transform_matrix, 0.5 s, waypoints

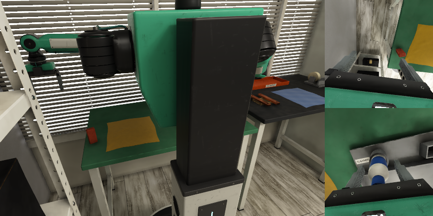R 518 -178 90, -1 0 -100, 0 -100 0, 76. L 433 545 294, 0 0 -100, 0 -100 0, 110. Base. Camera -478 202 580, 87 -20 -45, -24 -97 -3
right matrix: 1.000 0.001 -0.009 0.518 0.001 -1.000 0.005 -0.178 -0.009 -0.005 -1.000 0.090; gripper: 0.076
left matrix: 1.000 0.001 0.005 0.433 0.001 -1.000 -0.001 0.545 0.005 0.001 -1.000 0.294; gripper: 0.110
base: 0.000 0.000 0.000

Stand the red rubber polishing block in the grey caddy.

right matrix: 1.000 0.001 -0.008 0.518 0.001 -1.000 0.001 -0.178 -0.008 -0.001 -1.000 0.114; gripper: 0.077
left matrix: 1.000 0.001 0.005 0.433 0.001 -1.000 -0.001 0.546 0.005 0.001 -1.000 0.294
